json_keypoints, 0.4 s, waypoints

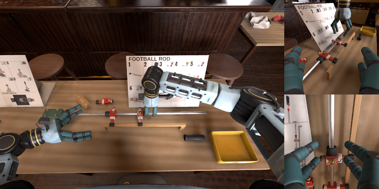R 440 -37 125, 0 0 -100, -100 -1 0, 50, tips 19 -33 131, 19 33 131, -19 33 131, -19 -32 131. L 343 240 193, 49 -83 -27, -86 -51 0, 112, tips 19 66 131, 19 -66 131, -19 -66 131, -19 66 131. Base. Head 0 54. Camera 125 1 690, 58 0 -81, 0 -100 0
{"right": {"points": [439.7, -37.4, 245.0, 475.0, -36.8, 125.1, 405.0, -37.8, 124.9], "thumb": [18.6, -33.2, 131.2], "index": [18.6, 32.9, 130.8], "middle": [-18.6, 32.7, 131.3], "ring": [-18.6, -32.3, 130.5]}, "left": {"points": [284.0, 339.3, 225.6, 286.7, 206.3, 193.0, 399.7, 273.8, 192.9], "thumb": [18.6, 66.0, 131.1], "index": [18.6, -66.1, 131.1], "middle": [-18.6, -66.1, 131.0], "ring": [-18.6, 66.0, 131.1]}, "base": [0.0, 0.0, 0.000], "head": [-0.001, 0.951]}

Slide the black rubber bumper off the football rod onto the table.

{"right": {"points": [439.5, -37.6, 232.4, 474.8, -37.1, 112.5, 404.9, -37.0, 112.3], "index": [18.6, 32.8, 130.8], "ring": [-18.6, -33.5, 130.5]}, "left": {"points": [284.0, 338.9, 225.8, 286.8, 206.1, 192.8, 399.8, 273.7, 193.2], "thumb": [18.6, 66.1, 131.0], "ring": [-18.6, 66.1, 131.0]}, "base": [0.3, 0.4, 0.000], "head": [0.000, 0.949]}
